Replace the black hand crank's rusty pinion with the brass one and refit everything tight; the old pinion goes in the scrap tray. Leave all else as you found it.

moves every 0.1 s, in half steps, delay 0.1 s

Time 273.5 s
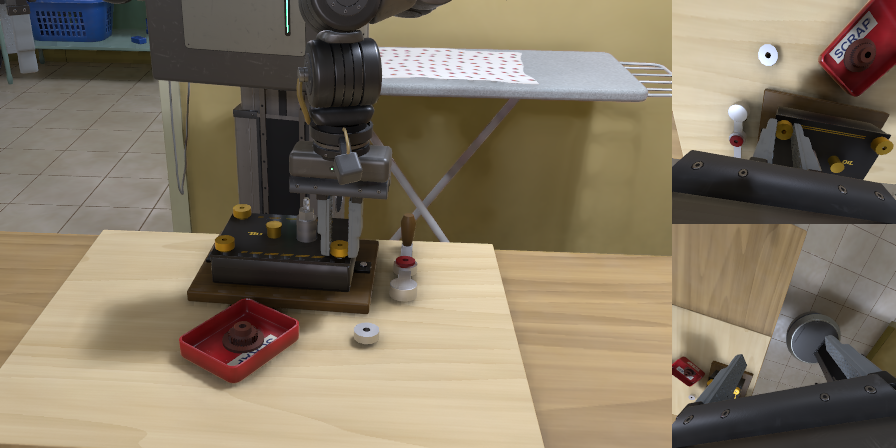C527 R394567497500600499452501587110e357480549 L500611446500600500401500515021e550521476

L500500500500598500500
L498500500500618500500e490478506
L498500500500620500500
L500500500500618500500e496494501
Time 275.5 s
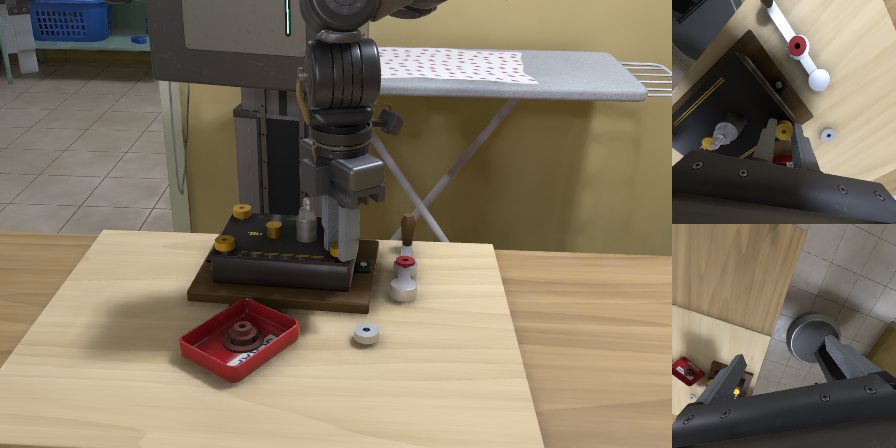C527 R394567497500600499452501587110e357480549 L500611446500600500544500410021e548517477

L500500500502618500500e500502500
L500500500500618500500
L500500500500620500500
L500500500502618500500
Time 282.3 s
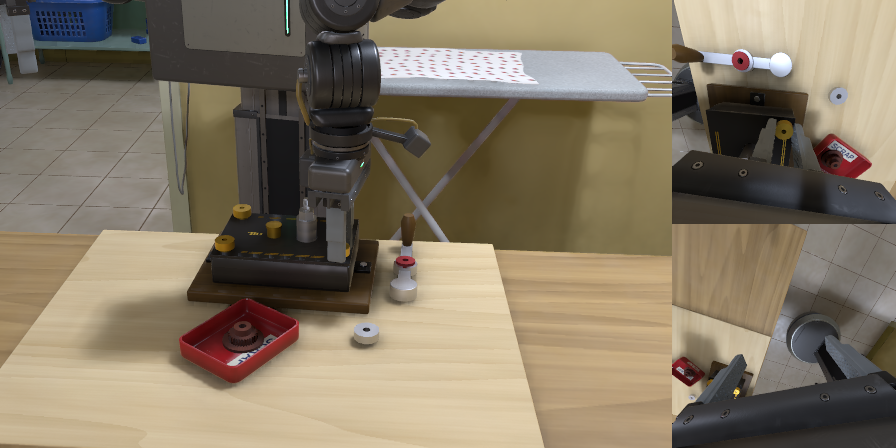C527 R394567497500600499452501587110e357480549 L500611446500600500465500406023e548516477

L498500500500614500500
L498500500500608500510
L500500500500566500507
L500500500500524500500
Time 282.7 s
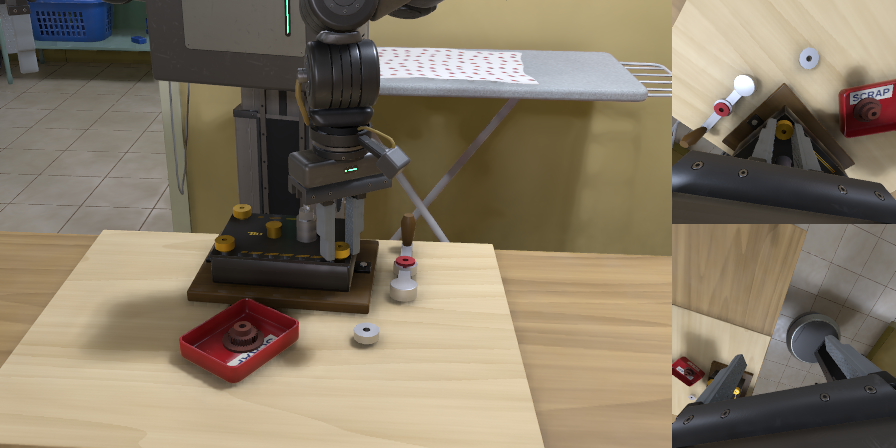C527 R394567497500600499452501587110e357480549 L500611446500600500409500459023e547515477

hold
hold
hold
L500498500500492500500
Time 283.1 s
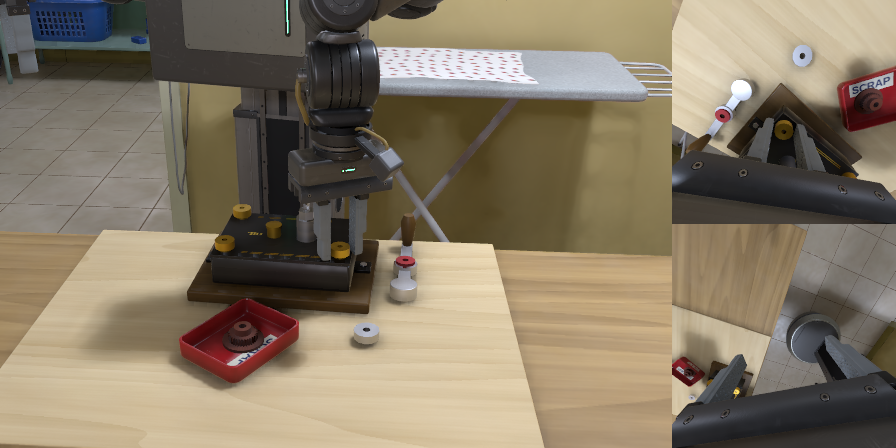C527 R394567497500600499452501587110e357480549 L500611446500600500407500463030e547515477

L500498500500452500500
L500500502500410500500
L500502502500390500500
L500500500500386500500
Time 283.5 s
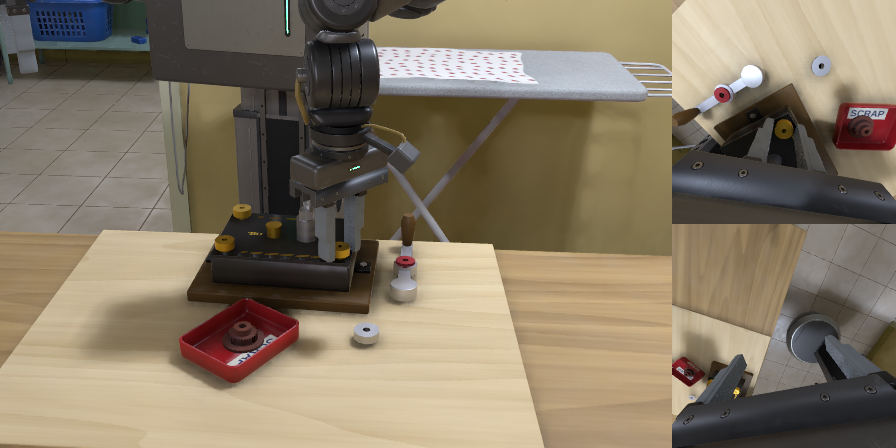C527 R394567497500600499452501587110e357480549 L500611446500600500432500427030e548517477

L500500500500386500500
L500500500500386500500
L500500500500386500500e507512497
L500498500498384500500
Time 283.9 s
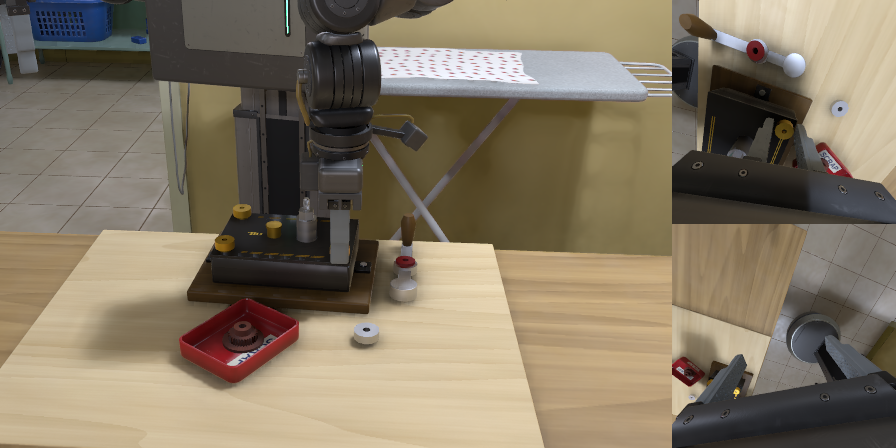C527 R394567497500600499452501587110e357480549 L500611446500600501510501401030e550521476

L500500500500386500500e500498500
L500500500500386500500
L500498500500386500500e500502500
L500500500500386500500e498496501
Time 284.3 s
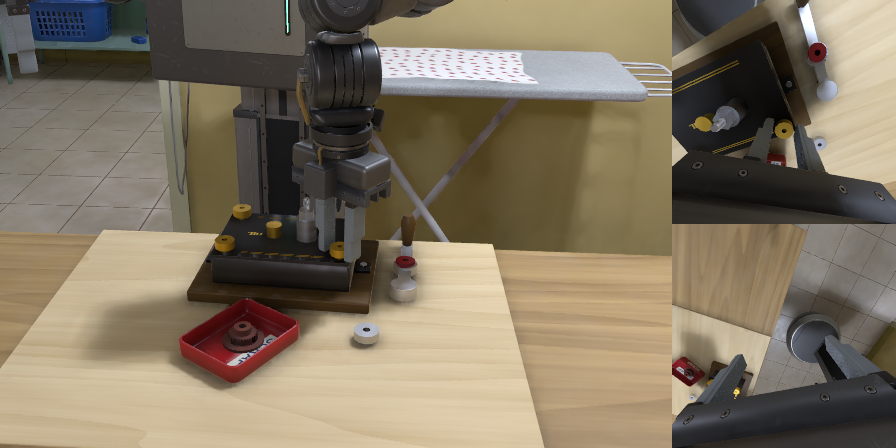C527 R394567497500600499451501587110e357479549 L500611446500600500582500442030e550522476

L500500500500386500500
L500500502500386500500e500504498
L500500500500384500500e498494501
L500498500500388500500
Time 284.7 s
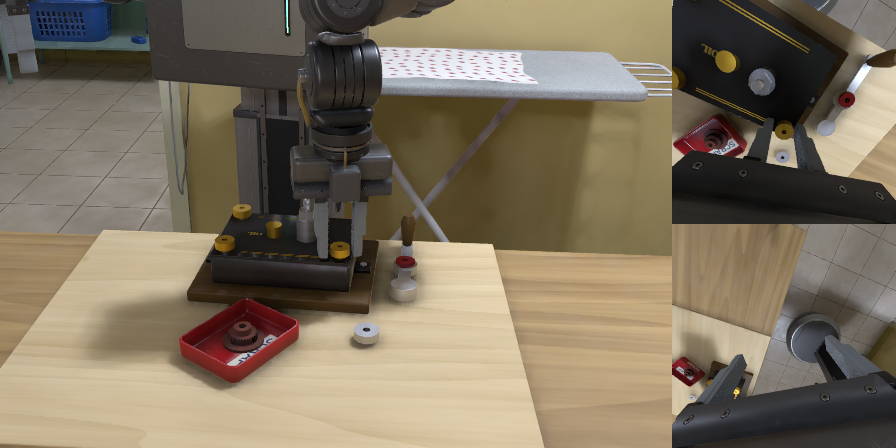C527 R394567497500600499452501587110e357480549 L500611446500600500597500523030e550522476

L500500502500388500500e500502500
L500500500500386500500e496498499
L500500500500386500500
L500500500500386500500e498500500
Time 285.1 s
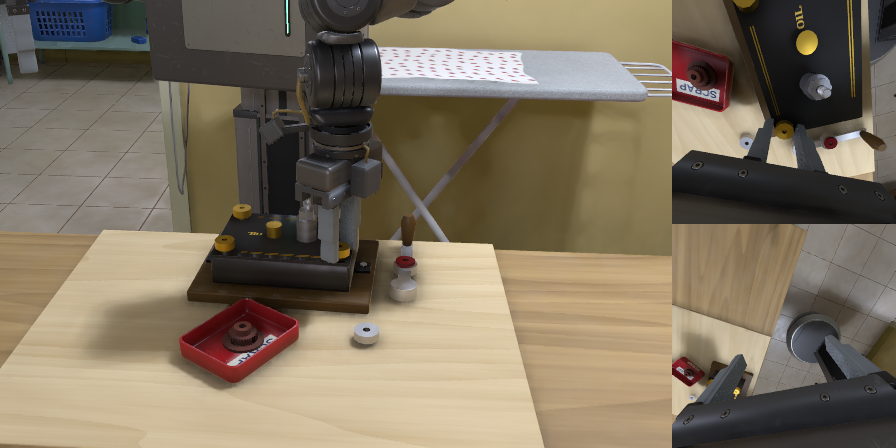C527 R394567497500600499452501587110e357480549 L500611446500600500548501588030e550522476

L500500500500384500500e496494501
L500498500500386500500
L500500502502386500500e498494501
L502500500502386500500
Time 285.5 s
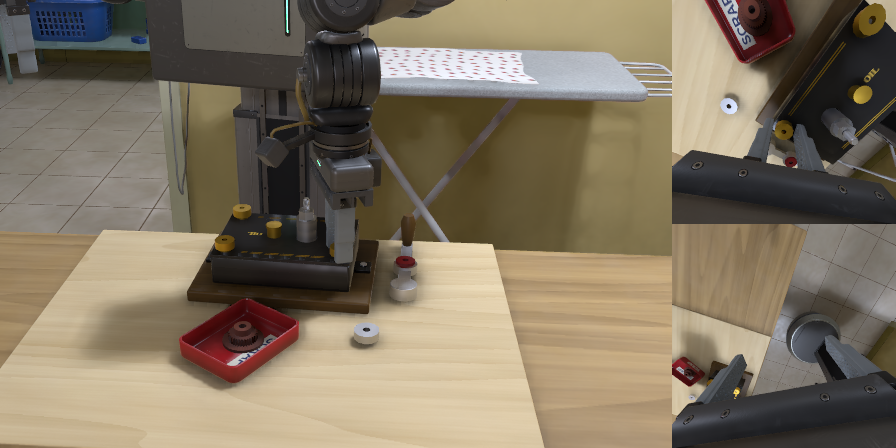C527 R394567497500600499452501587110e357480549 L500611446500600500465500594030e550522476

L500498500500386500500
L500502500500386500500e500500500
L500500500500384500500
L500498500500394500470e500500500
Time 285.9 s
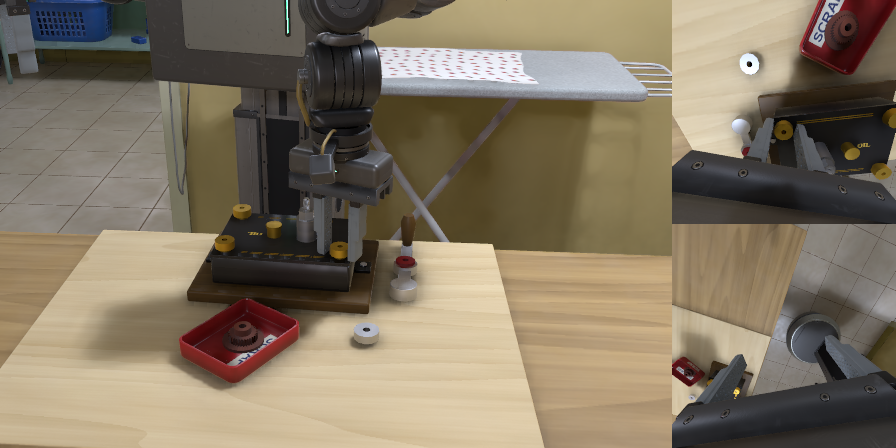C527 R394567497500600499452501587110e357480549 L500611446500600500406500535030e550522476

L500500502500434500500
hold
hold
L500500500500500500500
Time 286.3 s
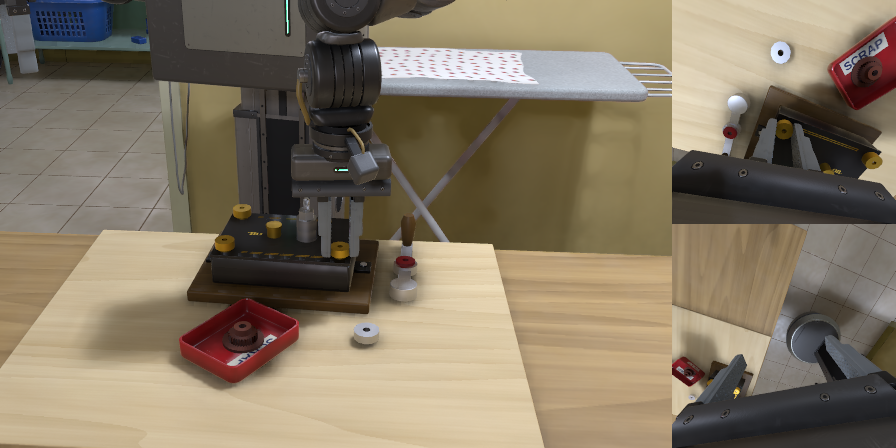C527 R394567497500600499452501587110e357480549 L500611446500600500400500496022e550522476

hold
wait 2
L500500500500548500500
L500500500500594500500
L500500500500612500500e493486503
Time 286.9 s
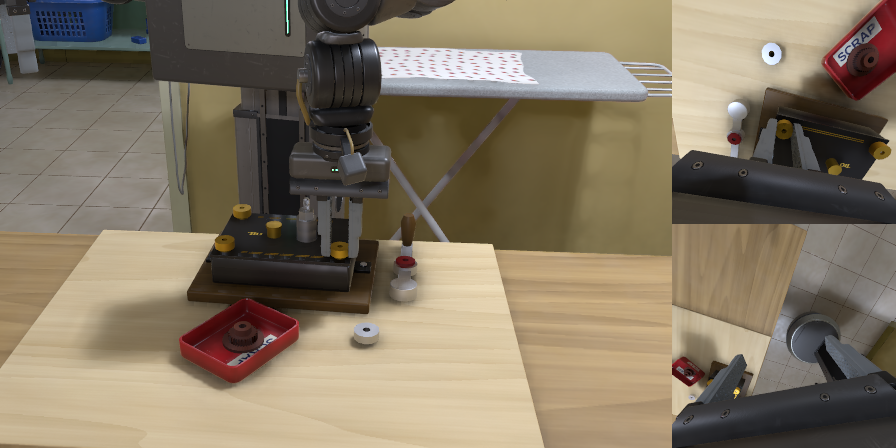C527 R394567497500600499452501587110e357480549 L500611446500600500402500519021e550522476

L498500500500614500500
L498500500500614500500e491480504
L498500500500614500500
L498500500500614500500
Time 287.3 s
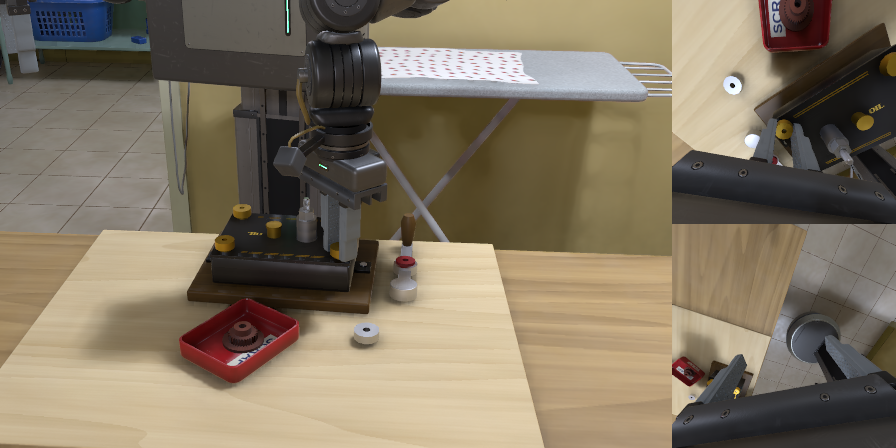C527 R394567497500600499451501587110e357480549 L500611446500600500441500581021e549519476

L498500500500614500500e498496501
L498500500500614500500
L498500500500614500500e500500500
L500500500500614500500
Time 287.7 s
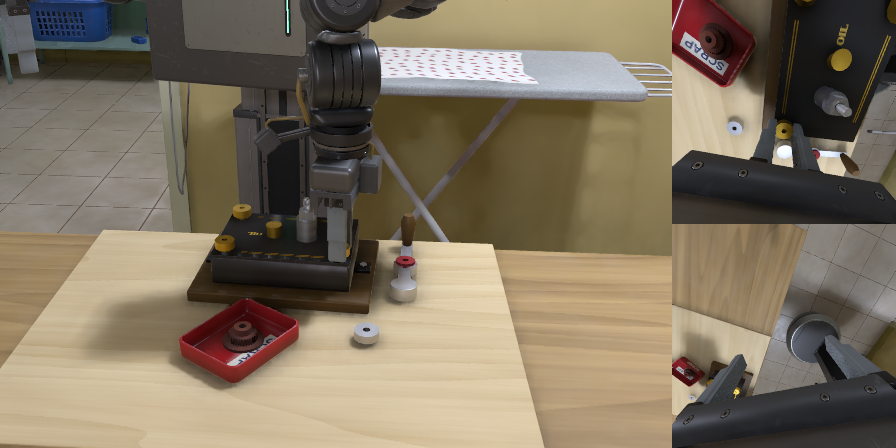C527 R394567497500600499452501587110e357480549 L500611446500600500531500595021e548517477

L500500500500614500500
L500500500500616500500e502506499
L498500500500614500500
L498500500500614500500e500502500
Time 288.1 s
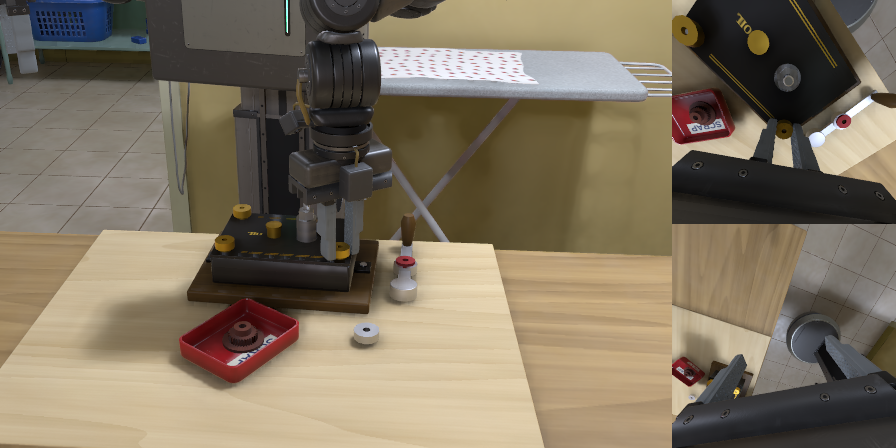C527 R394567497500600499452501587110e357480549 L500611446500600500592500539021e548517477

L500500500500614500500e500504498
L500500500500614500500
L500500500500614500500e500500500
L500500500500614500500
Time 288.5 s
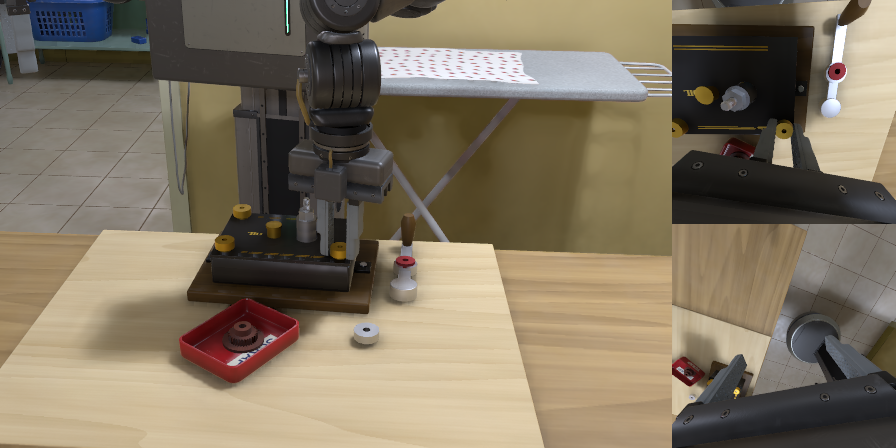C527 R394567497500600499452501587110e357479549 L500611446500600500590500457021e548517477

L500500500500614500500e498500500
L500500500500616500500e502506499
L500500500500614500500
L500500500500614500500e500502500
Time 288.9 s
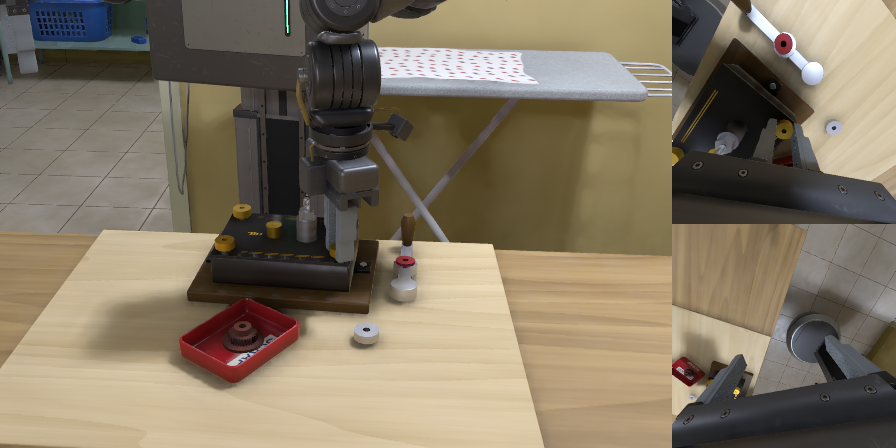C527 R394567497500600499452501587110e357480549 L500611446500600500528500404021e548517477

L500500500500614500500
L500500500500614500500
L500500500500616500500
L500500500500614500500
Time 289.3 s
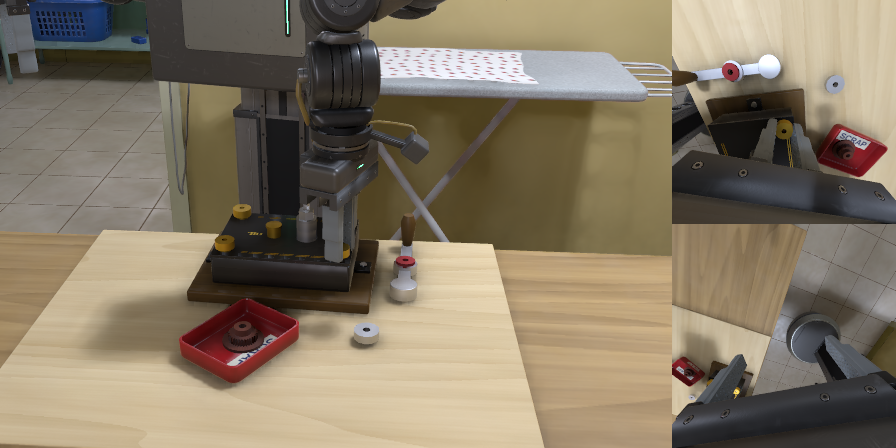C527 R394567497500600499452501587110e357480549 L500611446500600500447500415021e547516477

L500500500500608500510
L500500500500566500509
L500500500500524500500
hold
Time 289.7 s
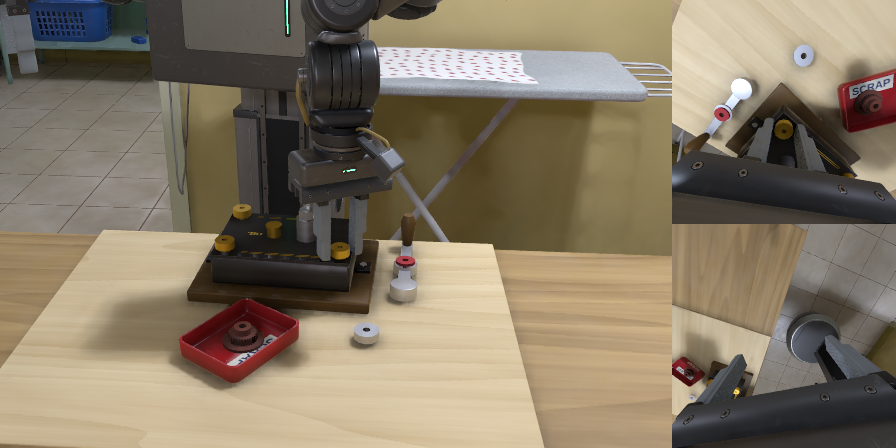C527 R394567497500600499452501587110e357480549 L500611446500600500407500462030e546513478

L500500500500492500500
L500500500500450500500
L500500500500406500500
L500500500500386500500
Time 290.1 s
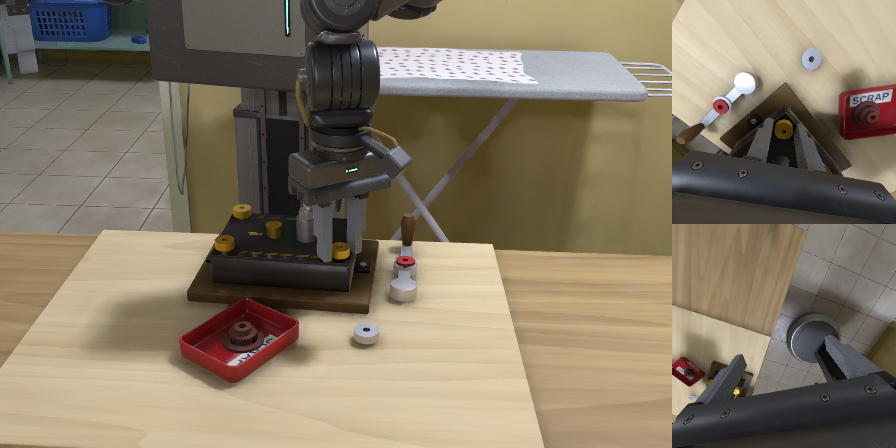C527 R394567497500600499452501587110e357480549 L500611446500600500419500441030e546514478

L500500500500384500500
L500498500500382500500e507514496
L500500500500382500500
L500500502500382500500
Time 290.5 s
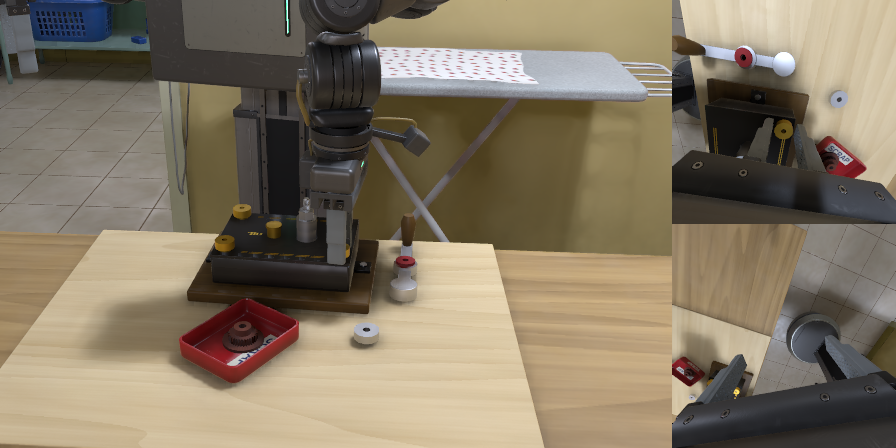C527 R394567497500600499452501587110e357480549 L500611446500600500493500400030e549518477

L500500502500382500500
L500500500500382500500
L500500500500384500500e500502500
L500500500500384500500e498492501
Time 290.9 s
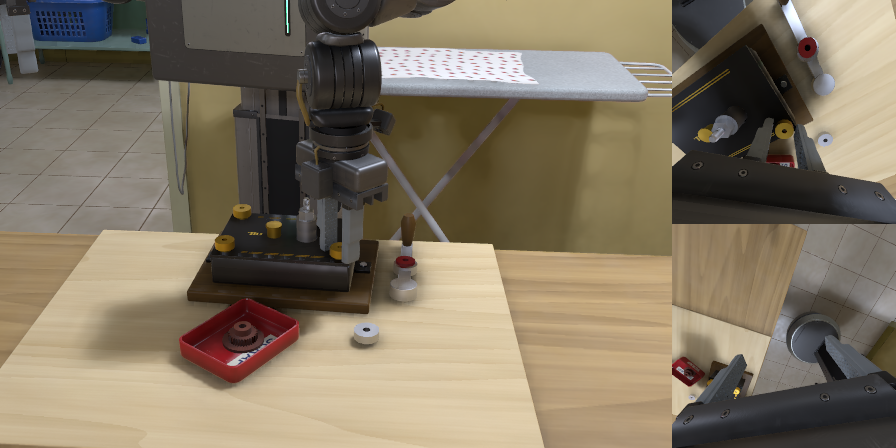C527 R394567497500600499452501587110e357480549 L500611446500600500564500423030e550523475

L500498500500382500500
L500500502500382500500e500500500
L500500500500382500500e498496501
L500498500500382500500
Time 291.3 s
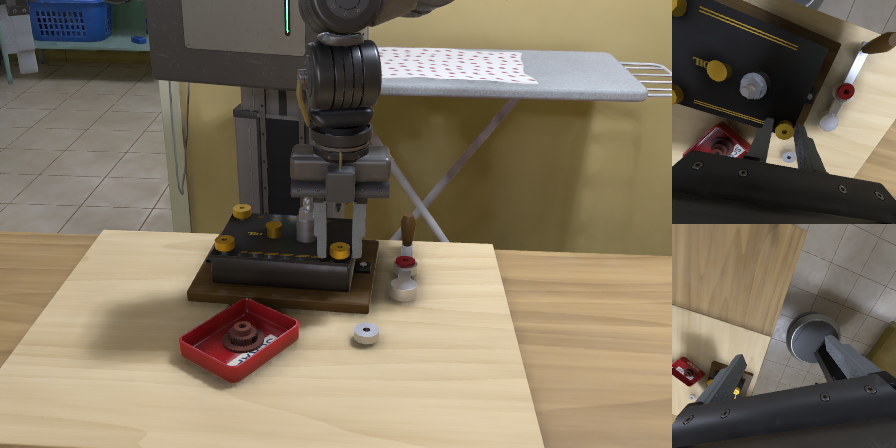C527 R394567497500600499452501587110e357480549 L500611446500600500599500510030e550522476

L500500500500388500470e498494501
L500500500500430500500
L500498500500476500500
hold
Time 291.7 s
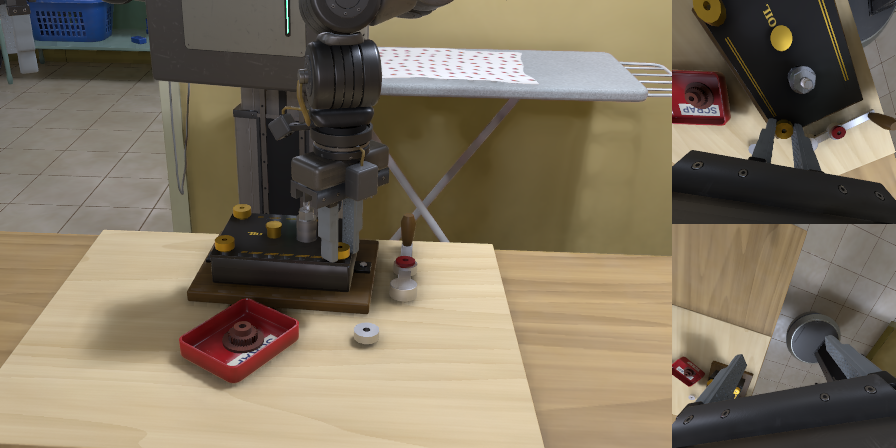C527 R394567497500600499452501587110e357480549 L500611446500600500574500568023e550521476

hold
hold
L498500501500548500500
L498500501500596500500
L500500502500618500500e490476506
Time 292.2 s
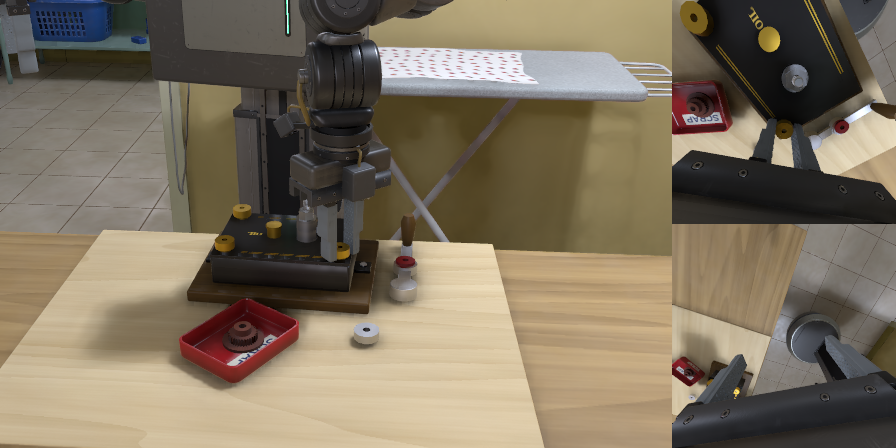C527 R394567497500600499452501587110e357480549 L500611446500600500582500558022e550521476

L500500502500620500500
L500500502500618500500
L500500502500618500500e498500500
L500500502500618500500
